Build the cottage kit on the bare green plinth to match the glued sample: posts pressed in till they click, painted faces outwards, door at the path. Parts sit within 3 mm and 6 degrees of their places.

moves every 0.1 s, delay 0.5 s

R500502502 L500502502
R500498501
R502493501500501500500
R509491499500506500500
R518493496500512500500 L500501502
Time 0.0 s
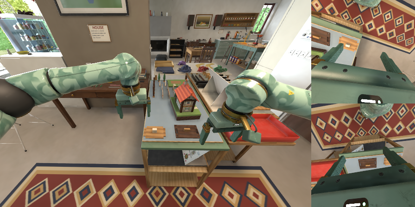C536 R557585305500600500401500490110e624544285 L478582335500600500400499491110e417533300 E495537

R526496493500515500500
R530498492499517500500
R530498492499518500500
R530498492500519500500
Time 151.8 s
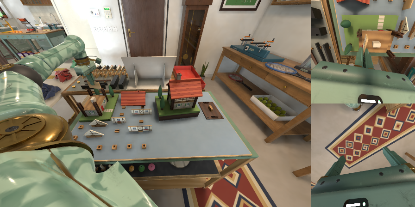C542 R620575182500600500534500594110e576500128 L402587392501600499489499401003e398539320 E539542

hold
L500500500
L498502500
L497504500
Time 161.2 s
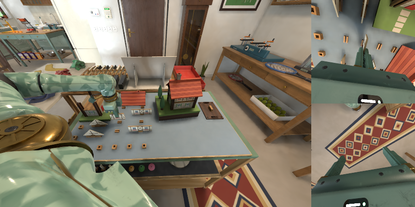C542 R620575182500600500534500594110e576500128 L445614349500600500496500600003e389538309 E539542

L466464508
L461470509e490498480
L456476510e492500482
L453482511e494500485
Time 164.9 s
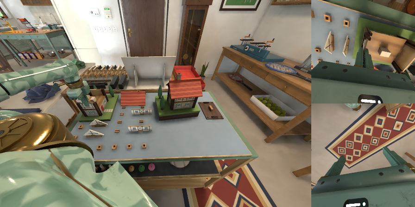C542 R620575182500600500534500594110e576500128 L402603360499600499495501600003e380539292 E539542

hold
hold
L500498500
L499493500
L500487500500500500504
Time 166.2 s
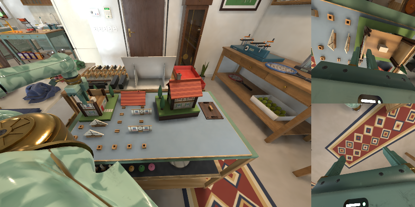C542 R620575182500600500534500594110e576500128 L403596360500600500495500600020e380537291 E539542

L553513504500501500500
L552516504
L552518504
L551519505
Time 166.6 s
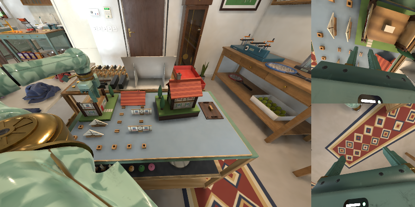C542 R620575182500600500534500594110e576500128 L422593361500600500495500600030e384537300 E539542

L551520505
L550520504
L546518504501501499500
L537516504
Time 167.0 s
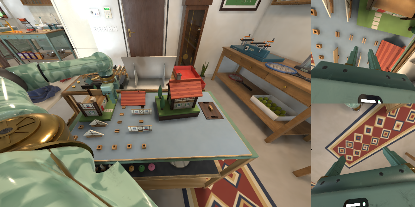C542 R620575182500600500534500594110e576500128 L445598364499600500496500600030e393539314 E539542

L524515502e520504512
L510513501
L502507501
hold
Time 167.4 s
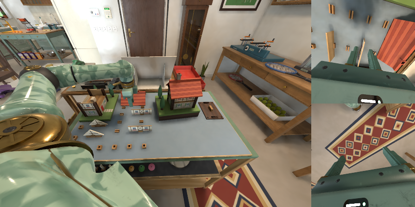C542 R620575182500600500534500594110e576500128 L467607366499600499496501600030e407543328 E539542

hold
hold
hold
L499503500
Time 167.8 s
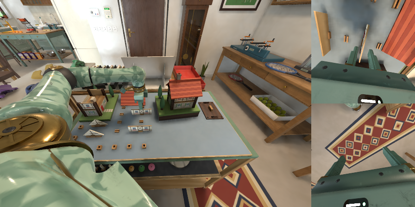C542 R620575182500600500534500594110e576500128 L478614367500600500497500600030e415546333 E539542

L499508500500499500494
L500514500
L500518499500500500496
L500515500
L500510500
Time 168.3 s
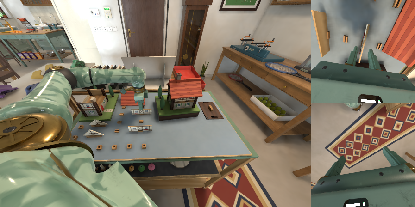C542 R620575182500600500534500594110e576500128 L478614367500600500497500600030e415546333 E539542

L500505500
hold
hold
L500499499500500500480
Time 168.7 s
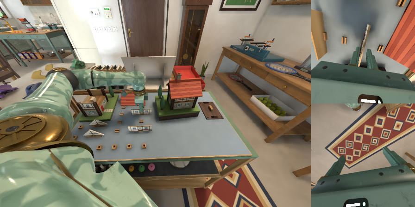C542 R620575182500600500534500594110e576500128 L478620367500600500496500600020e416547333 E539542

hold
hold
hold
L500499500
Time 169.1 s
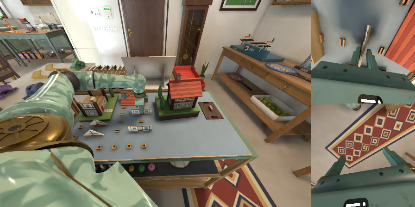C542 R620575182500600500534500594110e576500128 L478623367500600500496500600020e417548334 E539542

L500496500
L500491500
L499485500
L499481500
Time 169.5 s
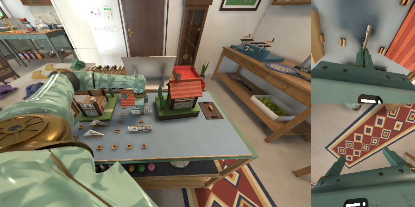C542 R620575182500600500534500594110e576500128 L478623367500600500496500600003e417548334 E539542

L500484500
L500489500
hold
hold
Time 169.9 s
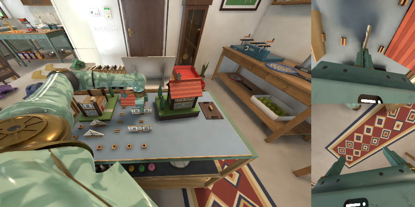C542 R620575182500600500534500594110e576500128 L478620367500600500496500600003e416548333 E539542

hold
L498494499500499500500
L496489500500497500500
L488486502500492500500
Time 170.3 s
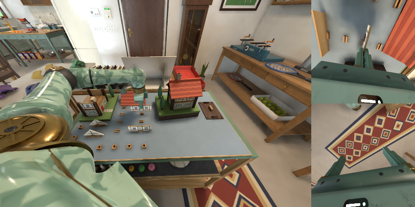C542 R620575182500600500534500594110e576500128 L478614367500600500496500600003e415546333 E539542

L478485504500485500500
L467483505500477500500
L459481506499472500500
L455480507499470500500
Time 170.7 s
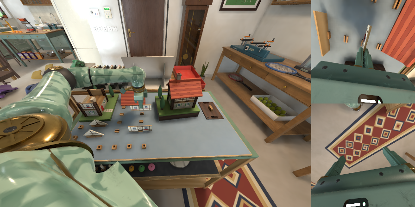C542 R620575182500600500534500594110e576500128 L478613367500600500495500600003e415546333 E539542

L455480508500469500500
L454479508500469500500
L454479507500469500500
L454479507500469500500
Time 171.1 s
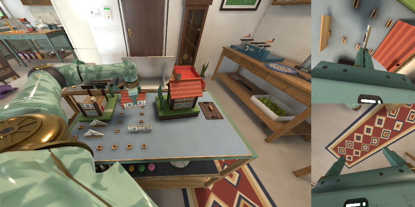C542 R620575182500600500534500594110e576500128 L467606368500600500469500595003e409543329 E539542

L454479508499469500500
L454479508499469500500
L455480507500469501500
L459483506500472501500
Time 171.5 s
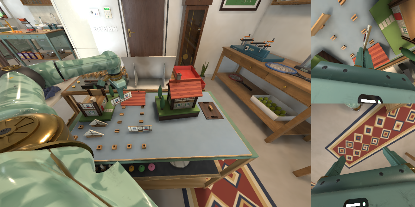C542 R620575182500600500534500594110e576500128 L447597372501600500429500571003e398540320 E539542

L464486506500475501500e495501494
L473497505500481500500
L482507503500487500500
L490512501500494501500
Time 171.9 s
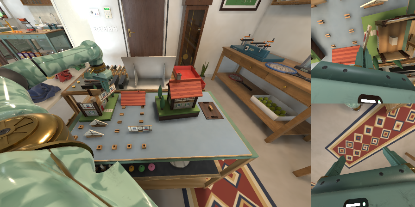C542 R620575182500600500534500594110e576500128 L427588375501600500405501531003e392538313 E539542

L496512501
L500507500501500500500
hold
L500500499500500500500
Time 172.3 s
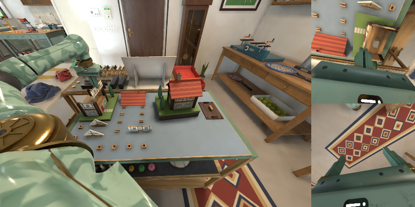C542 R620575182500600500534500594110e576500128 L414585377501600500400501498003e389538310 E539542

hold
L500500500
L499501501
L498503502499500500500
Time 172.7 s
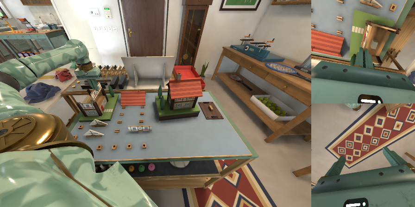C542 R620575182500600500534500594110e576500128 L412589378500600500400500494003e389538309 E539542

L499505502
L499506501
L500506500
L500504499
L500502499
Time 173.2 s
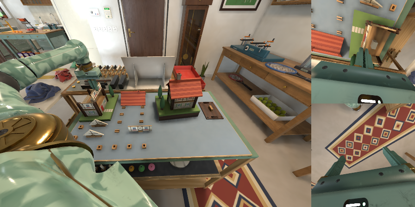C542 R620575182500600500534500594110e576500128 L412589378500600500400500494003e389538309 E539542

hold
hold
hold
L500506500
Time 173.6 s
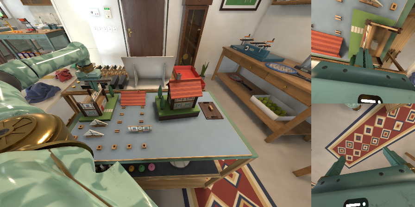C542 R620575182500600500534500594110e576500128 L412591378500600499400500494003e389538310 E539542

L500512500
L499518500
L499521500501500500500
L500517500
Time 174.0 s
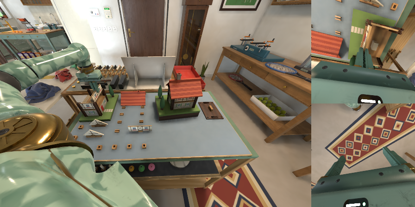C542 R620575182500600500534500594110e576500128 L412592378500600499400500494003e389538310 E539542

L500511500
L500507500
L500505500
L500503500
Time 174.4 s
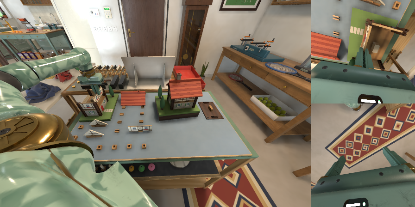C542 R620575182500600500534500594110e576500128 L411598378500600499400500494003e389538310 E539542

hold
hold
L500501500500500500514
L500501500500500500513
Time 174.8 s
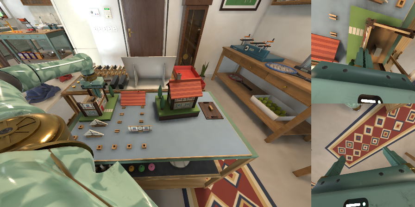C542 R620575182500600500534500594110e576500128 L411603378500600500400500494003e389538310 E539542

hold
hold
L500496499
L500491499
L501482499
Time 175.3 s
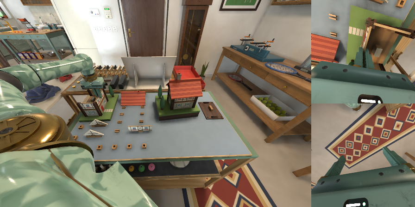C542 R620575182500600500534500594110e576500128 L411603378500600500400500494017e390538310 E539542

L502473499500501500500
L507474495500505500504
L516484489500511500500
L526496483500518500500e497504497
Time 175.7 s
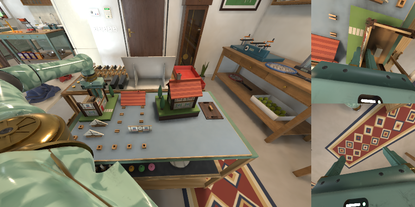C542 R620575182500600500534500594110e576500128 L411603378500600500400500494016e390538310 E539542

L535506478500524500500
L541511474500527500500
L542513472499528500500
L543513471499529500503
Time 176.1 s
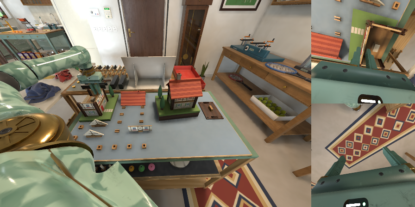C542 R620575182500600500534500594110e576500128 L413594377500600500400500498020e389537309 E539542

L544514471499530500500
L544514472499530500500
L544514472500529499500
L545514471500529499504
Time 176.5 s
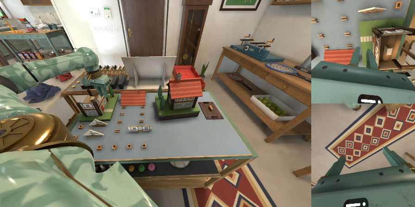C542 R620575182500600500534500594110e576500128 L427595368500600501405499530020e388538307 E539542

L544513471499529500500
L543513472499529500500
L543513472500529499500
L539513474500527499503
